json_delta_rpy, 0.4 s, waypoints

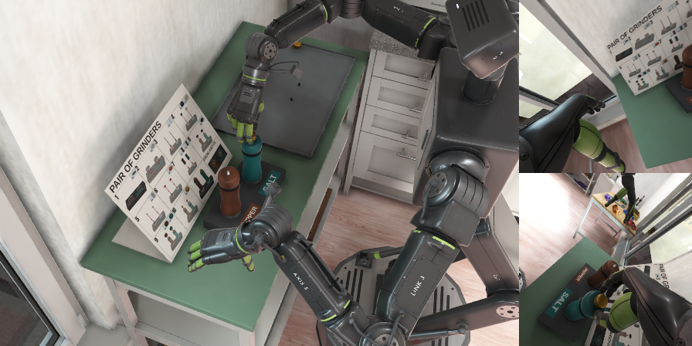R 515 -28 996, 1 -1 -100, 15 99 -1, 32, tips 14 23 124, 24 70 126, 6 71 125, -10 41 66, -21 38 59. L 475 369 1025, 0 0 -100, -100 0 0, 96, tips 15 12 123, 21 -106 124, 4 -106 125, -13 -107 122, -28 -104 102. Base. Camera 260 935 2085, 15 -60 -78, -97 -23 0

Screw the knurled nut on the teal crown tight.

{"right": {"position": {"x": 0.4, "y": 1.9, "z": -0.7}, "rotation": {"roll": 0.1, "pitch": 0.4, "yaw": 44.2}, "thumb": {"thumb_x": 0.1, "thumb_y": 0.2, "thumb_z": 0.0}, "index": {"index_x": 0.0, "index_y": -0.5, "index_z": 0.1}, "middle": {"middle_x": 1.0, "middle_y": 0.0, "middle_z": 1.0}, "ring": {"ring_x": 0.0, "ring_y": 0.1, "ring_z": -0.1}, "little": {"little_x": 0.3, "little_y": 0.0, "little_z": 0.0}}, "left": {"position": {"x": 0.0, "y": 0.2, "z": -0.1}}, "base": {"forward": 0.0, "left": -0.2, "turn_left": 0.0}}
